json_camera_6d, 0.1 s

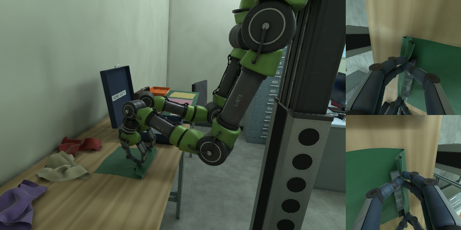R -115 156 1062, 33 92 20, 93 -28 -26, 0, tips 0 -8 145, 12 4 146, -12 3 147. L -140 200 926, 34 90 26, -93 27 26, 0, tips 0 6 145, 12 -4 146, -12 -4 147. Base. Camera 1356, 5 -95 -31
{"right": {"position": [-0.115, 0.156, 1.062], "rotation": [0.184, -0.270, 0.945, 0.925, -0.276, -0.259], "gripper": 0.000, "thumb": [0.000, -0.008, 0.145], "index": [0.012, 0.004, 0.146], "middle": [-0.012, 0.003, 0.147]}, "left": {"position": [-0.140, 0.200, 0.926], "rotation": [-0.162, 0.331, -0.930, -0.927, 0.273, 0.258], "gripper": 0.000, "thumb": [0.000, 0.006, 0.145], "index": [0.012, -0.004, 0.146], "middle": [-0.012, -0.004, 0.147]}, "base": [0.000, 0.000, 0.000]}

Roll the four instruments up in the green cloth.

{"right": {"position": [-0.126, 0.157, 1.065], "rotation": [0.186, -0.272, 0.944, 0.906, -0.325, -0.272], "gripper": 0.001, "thumb": [0.000, 0.014, 0.133], "index": [0.012, -0.011, 0.138], "middle": [-0.012, -0.016, 0.137]}, "left": {"position": [-0.150, 0.201, 0.927], "rotation": [-0.160, 0.332, -0.930, -0.907, 0.322, 0.271], "gripper": 0.000, "thumb": [0.000, -0.014, 0.133], "index": [0.012, 0.012, 0.138], "middle": [-0.012, 0.012, 0.138]}, "base": [0.000, 0.000, 0.000]}
